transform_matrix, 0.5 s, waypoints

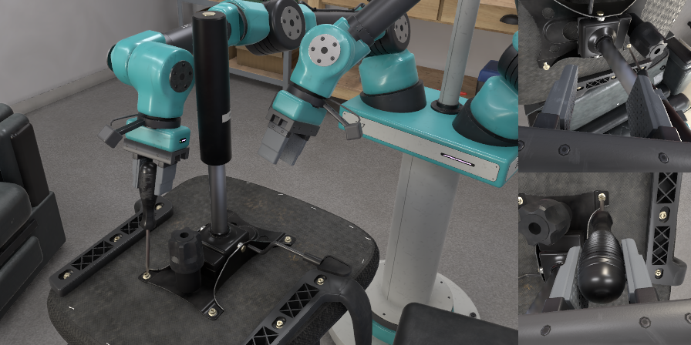R 892 -115 968, 27 4 -96, 28 -96 4, 33. L 720 16 1000, 47 -13 -87, 88 8 47, 49. Camera 1319 519 1450, -63 -57 -53, -67 74 0
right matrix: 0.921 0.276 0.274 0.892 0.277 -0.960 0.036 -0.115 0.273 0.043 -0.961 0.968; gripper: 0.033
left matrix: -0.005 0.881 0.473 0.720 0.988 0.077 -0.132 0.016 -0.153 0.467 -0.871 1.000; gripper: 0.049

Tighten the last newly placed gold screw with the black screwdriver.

right matrix: 0.241 0.929 0.282 0.894 0.963 -0.266 0.052 -0.112 0.123 0.259 -0.958 0.968; gripper: 0.000
left matrix: -0.006 0.881 0.473 0.720 0.988 0.077 -0.132 0.016 -0.153 0.466 -0.871 1.000
